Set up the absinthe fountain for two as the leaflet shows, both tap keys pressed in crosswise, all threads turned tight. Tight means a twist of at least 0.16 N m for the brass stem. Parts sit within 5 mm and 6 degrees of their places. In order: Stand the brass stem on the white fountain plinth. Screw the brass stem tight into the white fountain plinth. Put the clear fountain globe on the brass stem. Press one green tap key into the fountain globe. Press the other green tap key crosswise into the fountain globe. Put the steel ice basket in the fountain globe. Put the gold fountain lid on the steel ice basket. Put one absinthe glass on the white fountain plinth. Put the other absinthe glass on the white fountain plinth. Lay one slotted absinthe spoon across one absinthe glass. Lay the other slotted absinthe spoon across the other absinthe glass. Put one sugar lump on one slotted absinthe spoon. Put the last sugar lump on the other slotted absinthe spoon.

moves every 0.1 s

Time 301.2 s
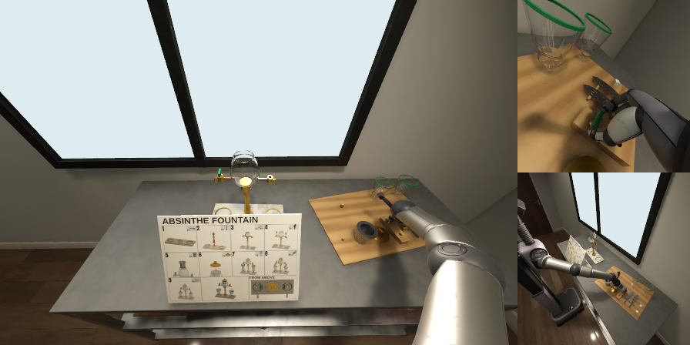C541 R642661360495597525598500519016t513519604i514558606m505538553r492535548e591585283 E500541

R499489499
R498479499t503521494r500501499
R494470501500498500500
R488465505499496500500
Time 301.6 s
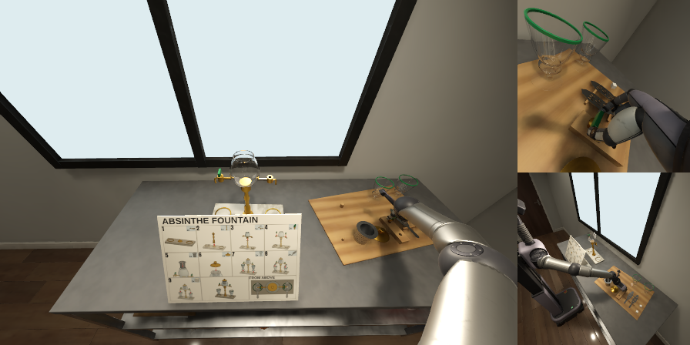C541 R641656360495597525598500520016t513519604i514558606m505538553r492536547e593582281 E500541

R477465510498492500500
R466466515497488499500e505481494
R454465520496484499500
R445463523496481499500
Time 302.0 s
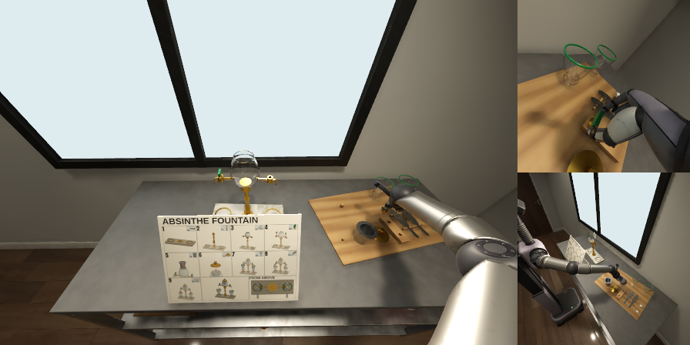C541 R630645365493598521594500533016t513519604i514558606m505538553r492536547e594575279 E500541

R440461523496480499500
R440461521497480499500
R442463518498482499500
R444465515498483499500
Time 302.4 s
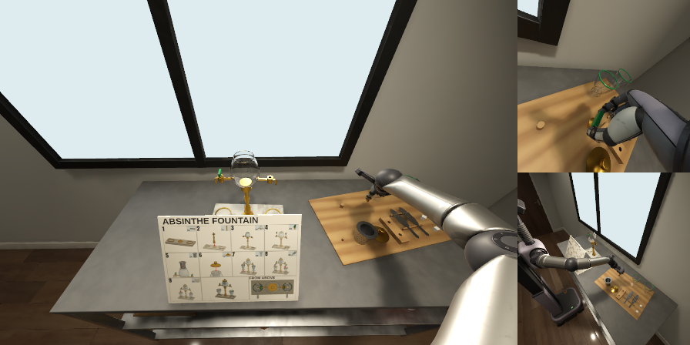C541 R612633372490598516585500552016t513519604i514558606m505538553r492536547e594568280 E500541

R445467514499483499500
R444468513499483499500
R444468512499484499500
R443468511499484500500
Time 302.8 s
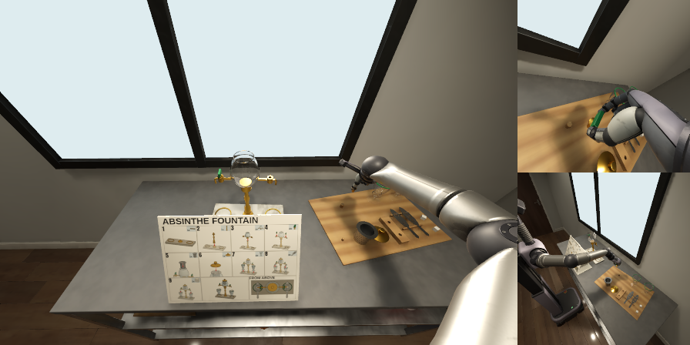C541 R597624376489599513576500565016t513519604i514558606m505538553r492536547e591563281 E500541

R442469509500484500500
R442470508500484500500
R442471506500484500500
R442472505500483500500
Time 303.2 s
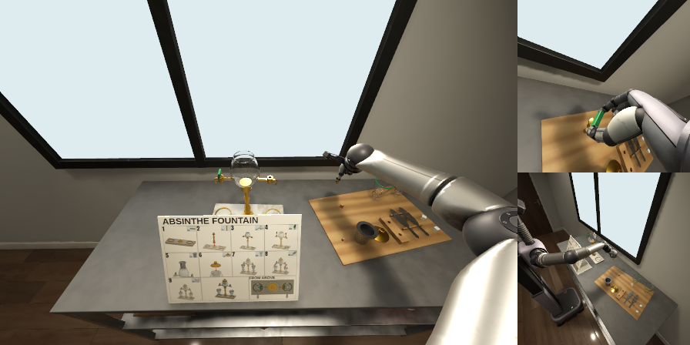C541 R576614379487599510562500579016t513519604i514558606m505538553r492536547e588558283 E500541

R440473504501483501500
R438473503501483501500t504521494
R437474501501483501500
R435475499501482502500
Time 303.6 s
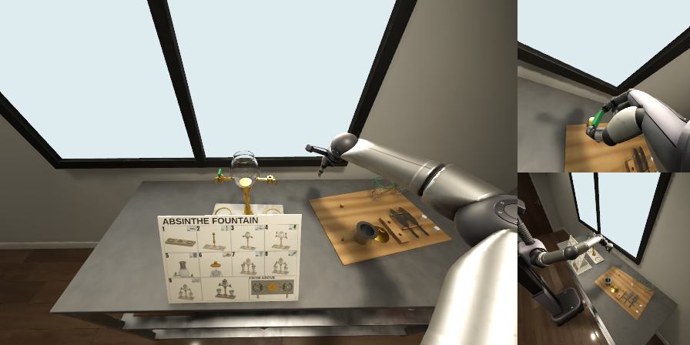C541 R557606380484598508546500589016t515519605i514558606m505538553r492536547e584554285 E500541

R431476497501481502500
R427477495501480503500e483494510
R427479492501480503500
R430483489501481503500
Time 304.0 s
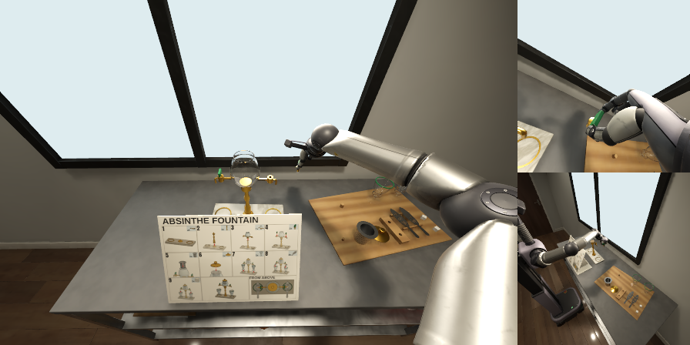C541 R534599378480598506525500597016t516519605i514558606m505538553r492536547e578551288 E500541

R437487488501483503500
R443490487500484504500t500521494
R452493488500487504500
R461495489500489503500
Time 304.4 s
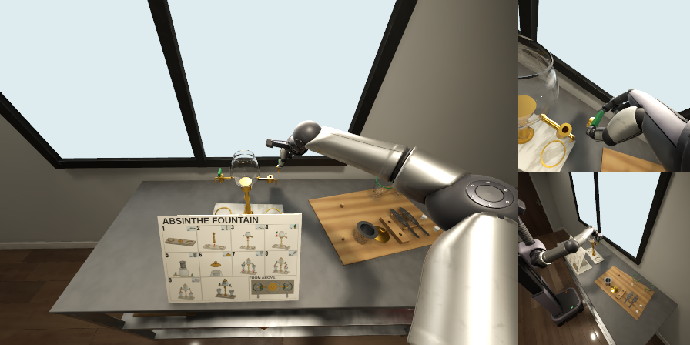C541 R517595374476597502509500600016t515520605i514558606m505538553r492536547e574550291 E500541

R474497492
R486499495500496501500
hold
hold
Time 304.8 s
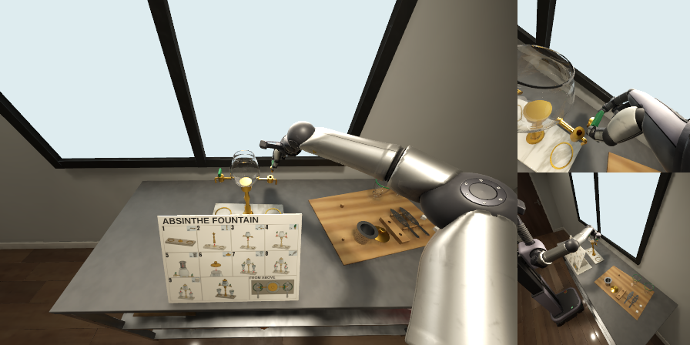C541 R512595373474597501504500600016t514520605i514558606m505538553r492536547e572549292 E500541

hold
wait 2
R497500495
R495501491
R494502489501501501500
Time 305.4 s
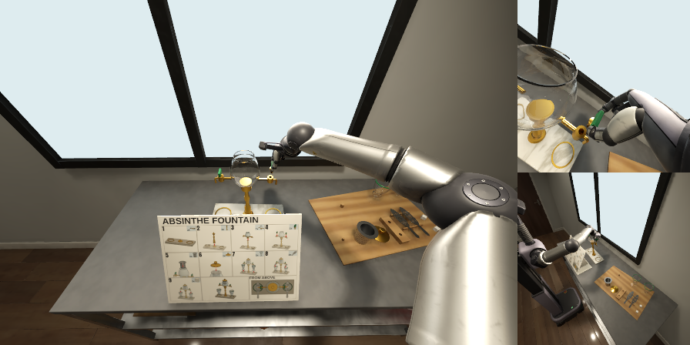C541 R512596372474597501504500600016t514520605i514558606m505538553r492536547e572549291 E500541

R494503489
R495503492
R497502495500500500500
hold
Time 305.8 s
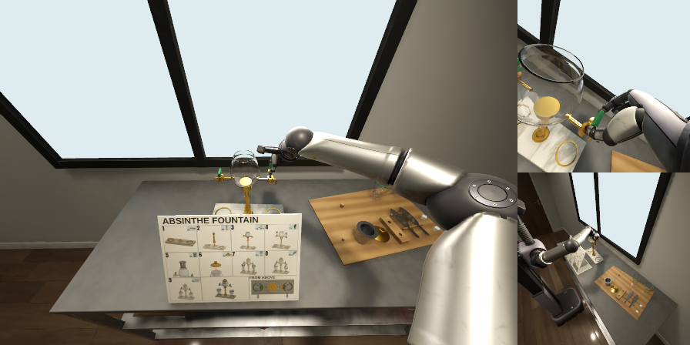C541 R510597370473596502505499600016t514520605i514558606m505538553r492536547e573549291 E500541

hold
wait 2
R499501499
R499504499
R499506499
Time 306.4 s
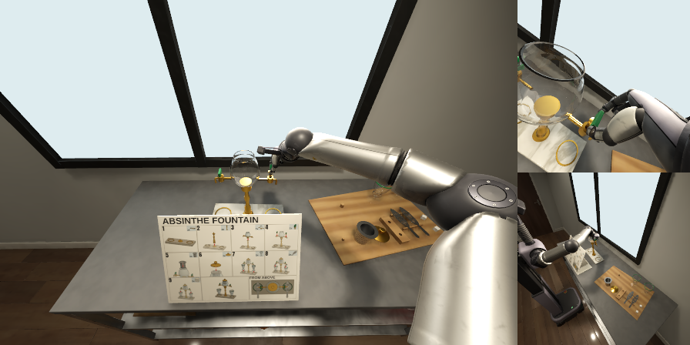C541 R510598369473596502505500600016t514520605i514558606m505538553r492536547e573549291 E500541

R499507499
R500507499500500502500
R501507499500500503500
R502507499500500504500
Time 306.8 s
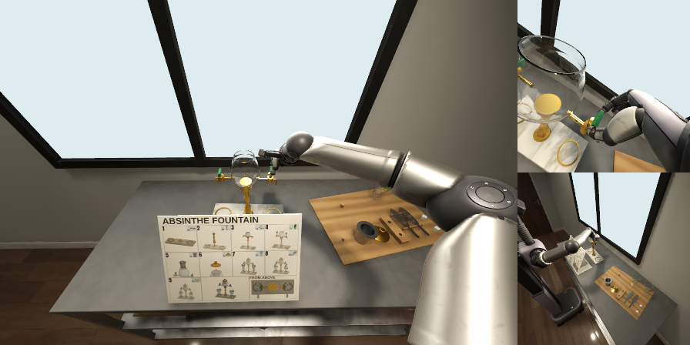C541 R511600369472596502505500600016t514520605i514558606m505538553r492536547e574550291 E500541

R501507499
R500507499500500502500
hold
hold
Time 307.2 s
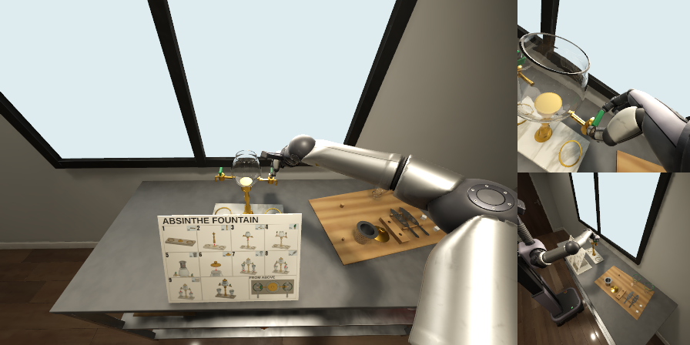C541 R511601370469595502505500600016t514520605i514558606m505538553r492536547e575551291 E500541

hold
Ri502479493
R499504500t502525491i502475490
R498506500t502526491i503474490
R498508499
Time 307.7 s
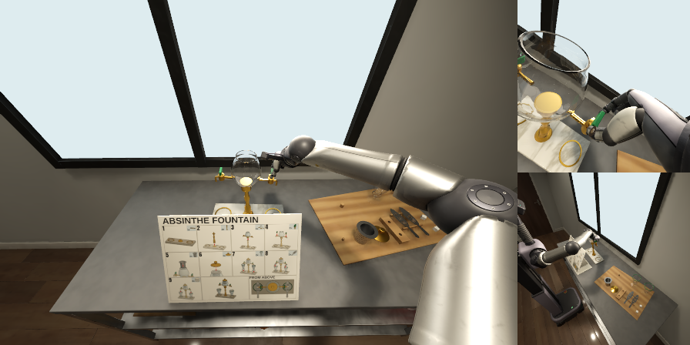C541 R511602370469595502505500600015t515520604i512558605m505538553r492536547e575552291 E500541

R498508499
R499508499
R499510499
R499510500
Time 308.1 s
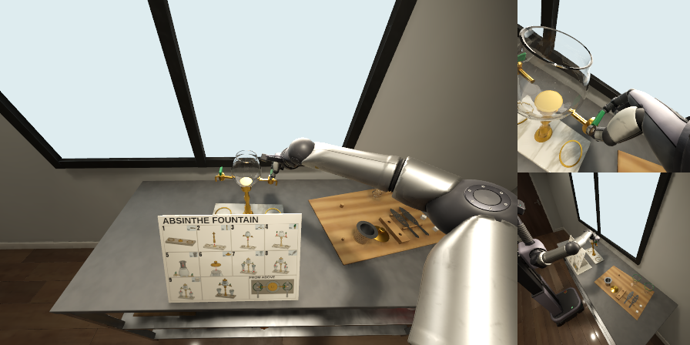C541 R511603370469595502505499600015t515520604i512558605m505538553r492536547e575552291 E500541

Rt499525491
hold
hold
hold
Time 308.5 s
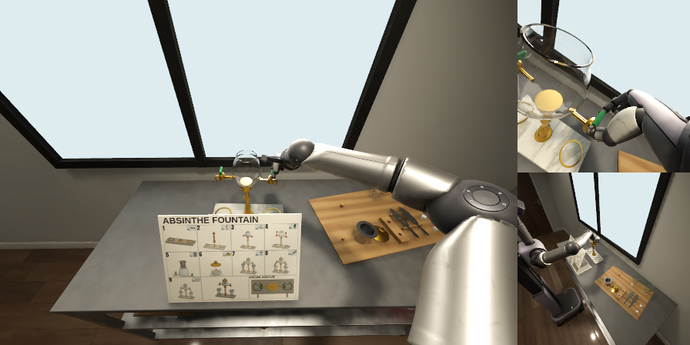C541 R511604370469595502505499600015t515520604i512558605m505538553r492536547e575552292 E500541

R498507500
R497508500
R498509500
hold
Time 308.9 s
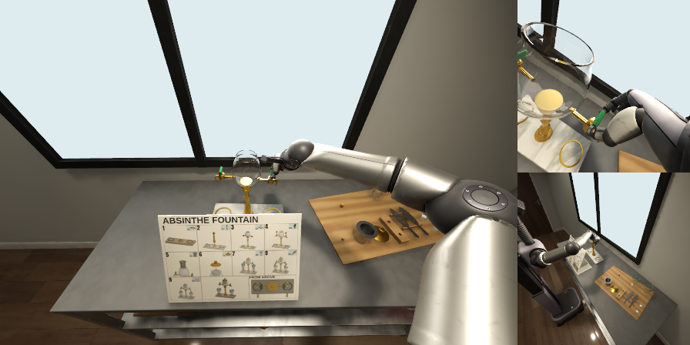C541 R511604370469595502505499600015t514520604i512558605m505538553r492536547e575553292 E500541

R499506500
hold
hold
R499502500
R498499500499500498500
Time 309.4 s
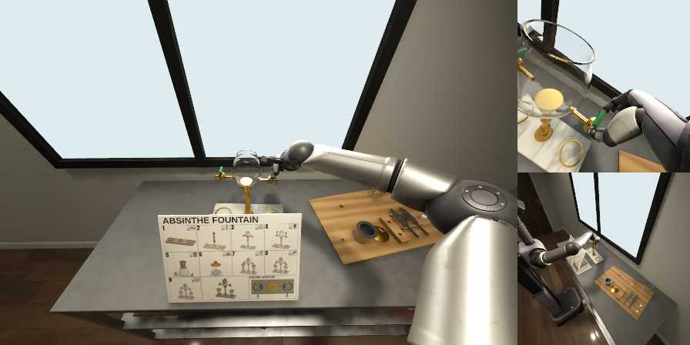C541 R511605370469595502505499600015t514520604i512558605m505538553r492536547e575553292 E500541

R497496500499500497500
R496493500500499496500
R496492500500498495500t499525491
R495492501500498495500t499520495i503480494
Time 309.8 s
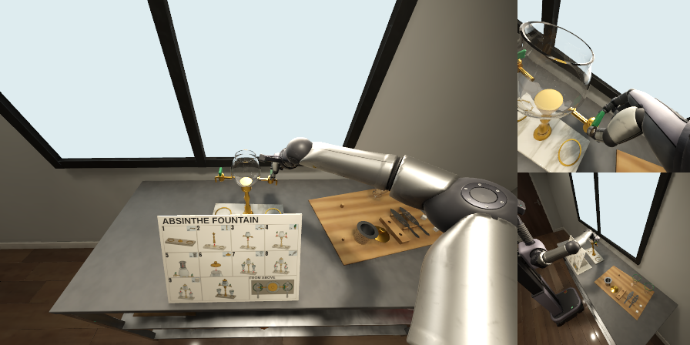C541 R511603370472596501504500600015t513520604i512558605m505538553r492536547e574551291 E500541

R497494501500498496500t500507499i501493499
Rt501499500i500501500
Rt501498500i500502500
Rt500497500i500503500
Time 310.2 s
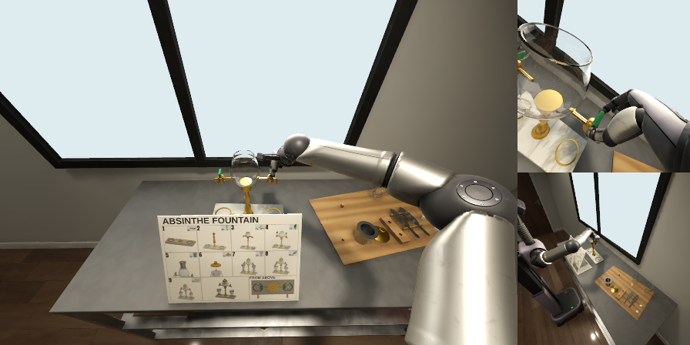C541 R510603370475597501502500600018t513518605i512560606m505538553r492536547e573551292 E500541

Rt500496500i500504500
Rt500494500i501507500m500499504r500499504
Ri500505500m500498506r500498505
R499499499t499497500m500499507r500498506
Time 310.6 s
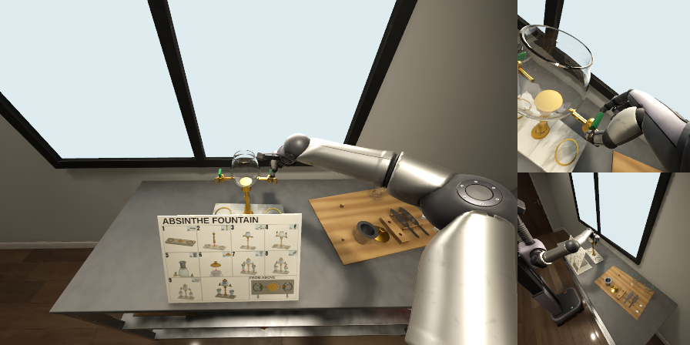C541 R510602370476597501502500600026t513512605i513566606m505537556r492535550e573551292 E500541

Rt499500500m500500505r500499505
Rm500501504
Rr500500502
R499498499
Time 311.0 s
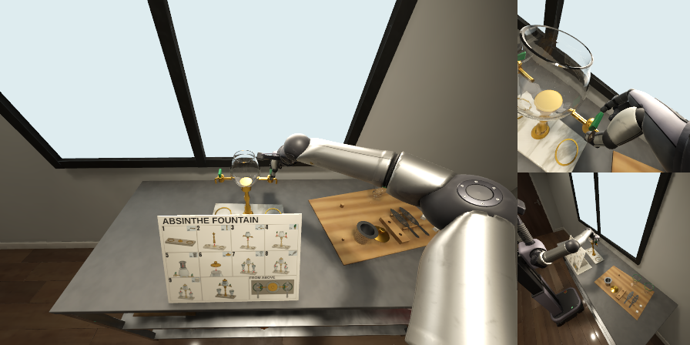C541 R510602370476597501502500600027t513512605i512567606m505537562r492534555e573551292 E500541

R500492499r500500501
R502483499
R504477498
R505475498
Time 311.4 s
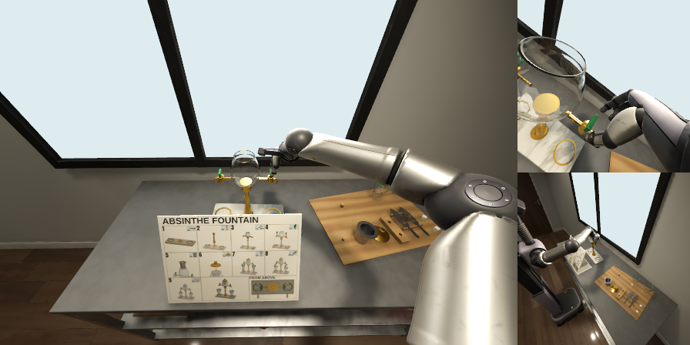C541 R511598370476597501502500600027t512512605i512567606m505537562r492534555e573549291 E500541

R504481498
hold
hold
hold
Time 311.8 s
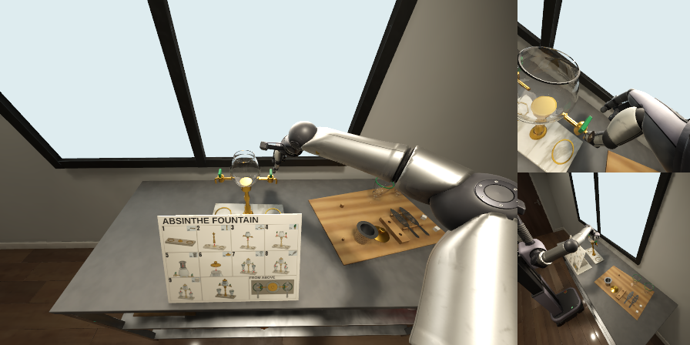C541 R512594370475597501502500600027t512512605i512567606m505537562r492534555e574548290 E500541

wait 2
Rt500497500i501503500m500500503r500500501
Rt500491501i502511501m499501518r500499511
Rt500483500i504518500m498519536r499506532
Rt500481498i505518498m498546538r498537545
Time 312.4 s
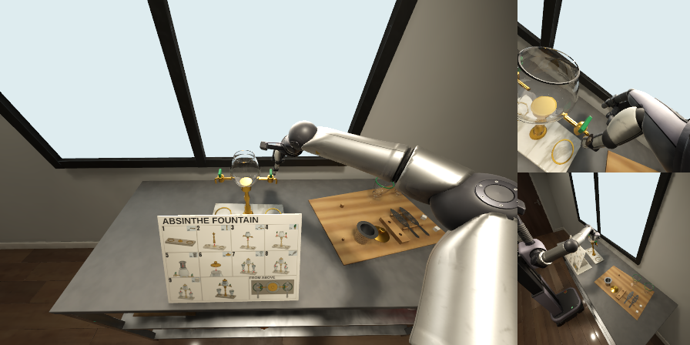C541 R512594370476597501502500600049t512501605i515581606m504543589r491533577e574548290 E500541

Rt500485498i504512498m499546526r497552536
Rm500536508r499546516
Rm500517500r500528501
Rr500513498
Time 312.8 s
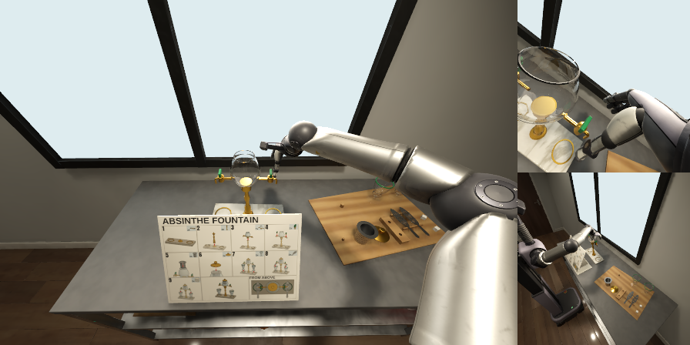C541 R512594370476597501502500600080t512489603i518589604m503588605r490586603e574548290 E500541

Rr500506499
R504501498500502500500t500502501i500498501m500499500r500500499
R513504496500505502500
R528509493500510504500t501500500i500501500m500501500r500501500
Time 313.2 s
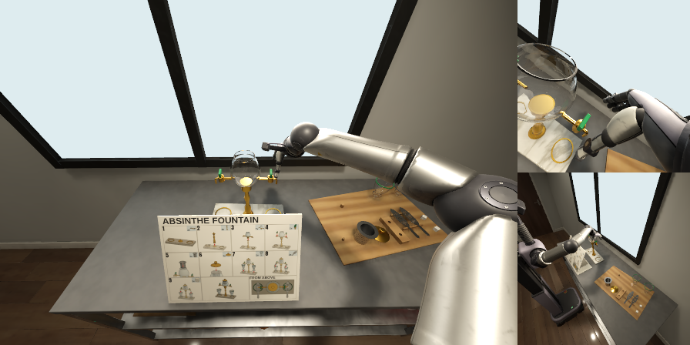C541 R515595369475597502505500600080t512491604i518588605m503588605r489588602e575548289 E500541

R544514489500516507500t500499500r500502500
R557519485500520507500
R563523482499522507500i500501500
R564526480499523505500
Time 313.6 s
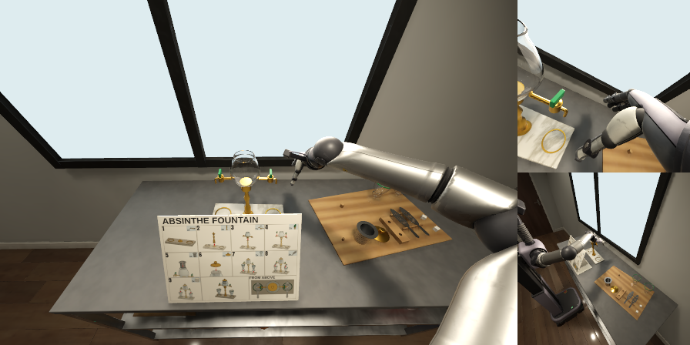C541 R532601366468594507526501597080t512490603i518589604m503590605r489590602e586551282 E500541

R563527480499524503500
R563528479498524501500e530520470
R563529479498525499500e527522471
R564531478497526498500
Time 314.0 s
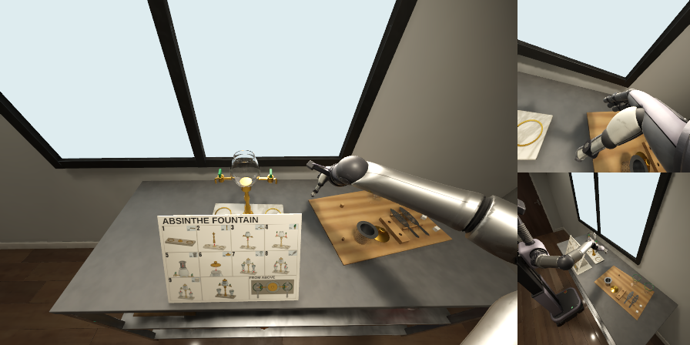C541 R553610360470594514551503586080t512489603i518589604m503590605r489590602e596557272 E500541

R565533477496527496500
R565534477495527495500
R565535477494528494500
R564536478492529493500
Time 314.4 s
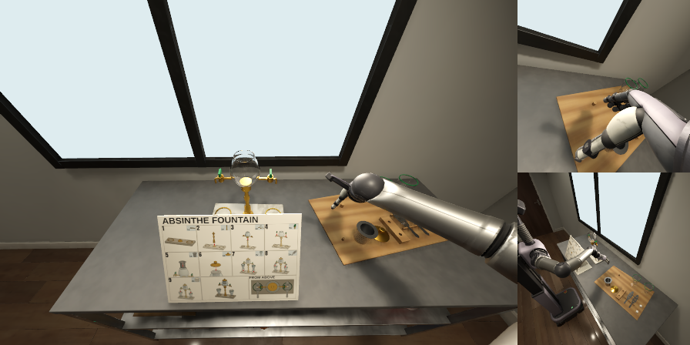C541 R574621353479596517574504567080t512489603i518589604m503590605r489590602e602563265 E500541

R564537478491530493500
R562537479491531492500
R559536480490531492500
R552531483491528492500
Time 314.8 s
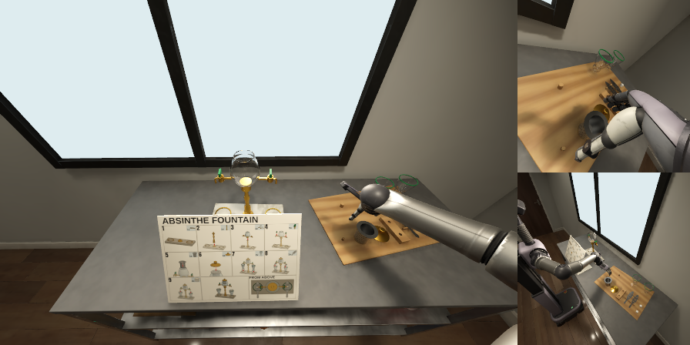C541 R595633346492599512593503538080t512489603i518589604m503590605r489590602e603566264 E500541

R541525487492523493500
R528517491495516495500
R515509495
hold
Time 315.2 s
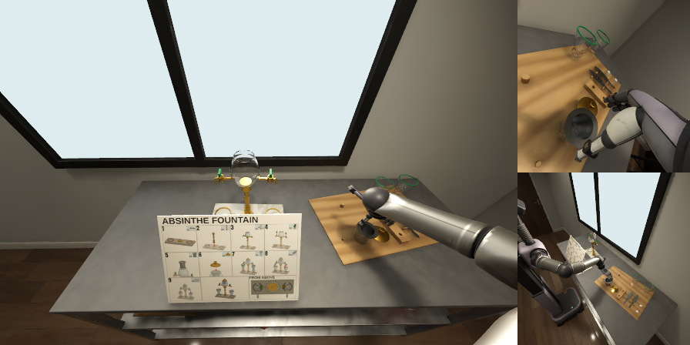C541 R604639343498600507598500521080t512489603i518589604m503590605r489590602e601566267 E500541

hold
hold
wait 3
R499506499
R499514499
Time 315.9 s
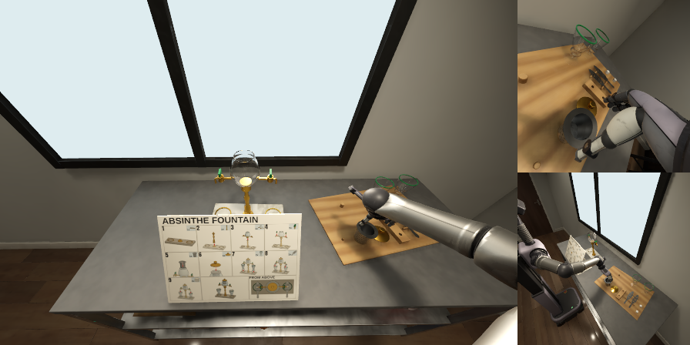C541 R604639343498600507598500521080t512489603i518589604m503590605r489590602e601567267 E500541

R500521499
R500524500
R499524500
R499523500e497508508
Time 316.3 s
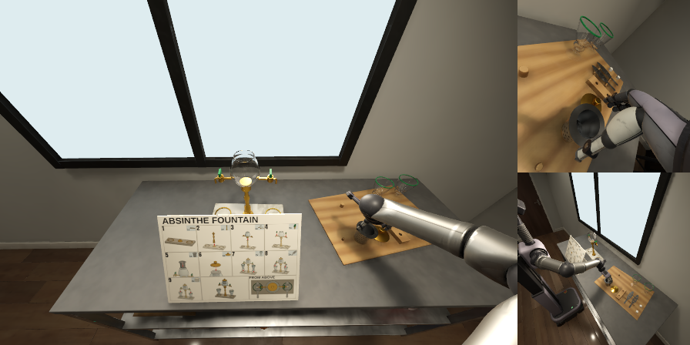C541 R605647343498600507598500520080t512489603i518589604m503590605r489590602e600568270 E500541

R499522500e497509508
R499520501
R499514500
hold
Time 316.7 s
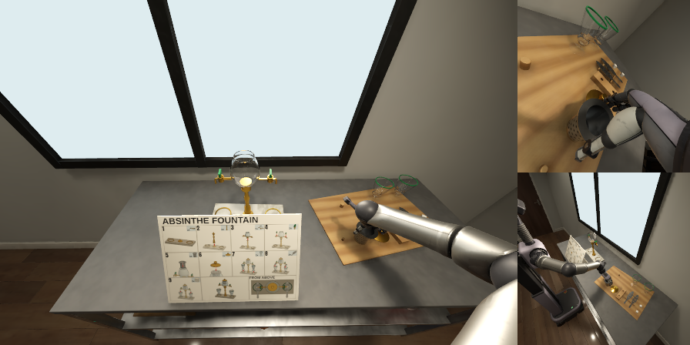C541 R605653344499600507598500521080t512489603i518589604m503590605r489590602e599571273 E500541

hold
Rt500508501i500493501m500496500r500496500
Rt500509501m500488500r500488500
Rt500508501i500493501m500488500
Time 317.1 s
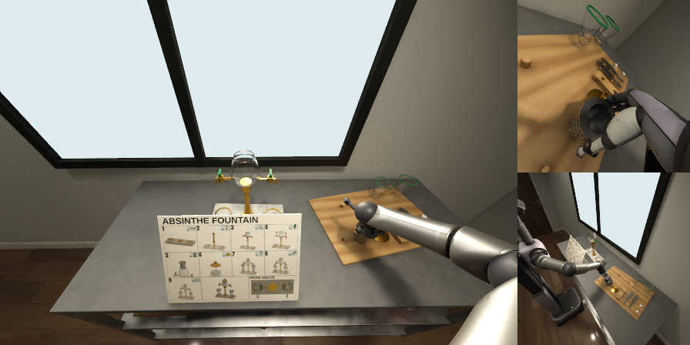C541 R605654344498600507598500521077t512495604i518583605m503586605r489585602e599571273 E500541

R499498500t500506500i500495500m500495500r500496500
Rt500503500i500499500r500496500
Rt500509501i500496501m500500501
Rt501516501i499492501m500497500
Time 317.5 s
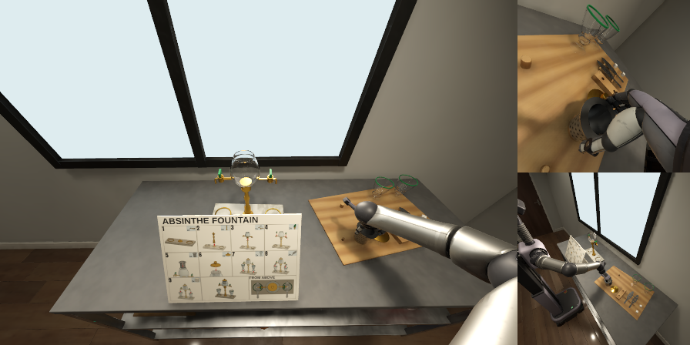C541 R605654344498600507598500521070t512499604i518582605m503580605r489578602e599571273 E500541

Rt501520501i499488502m500495500
Rt501517501i499487502
R499499499t501518500i500484501m500495500r500497500
Ri500482501
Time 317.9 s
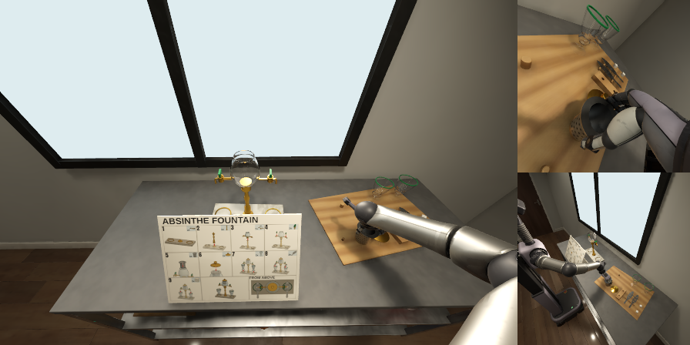C541 R605654344498600507598500521064t512502605i518582605m503576605r490575602e599571273 E500541

hold
Rt501518499i499485501m500498500
Rt501517500i499488501
Rt502516500m500500499
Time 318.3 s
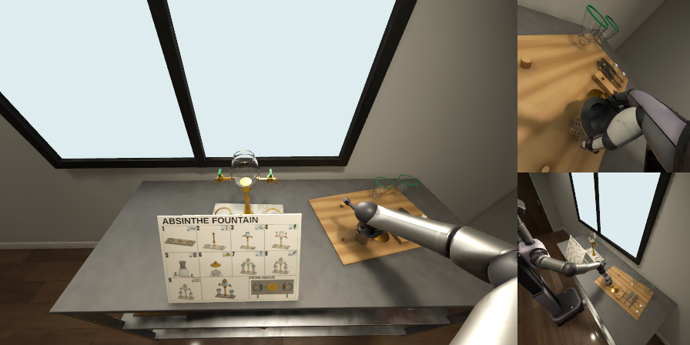C541 R605654344498600507598500521063t512503605i518582605m503575605r490574602e599571273 E500541

Rt502511500i499490501m500501500
Rt501508500i499492501
R499499500t501505500i499493501m500501500
Rt500504501i499494501
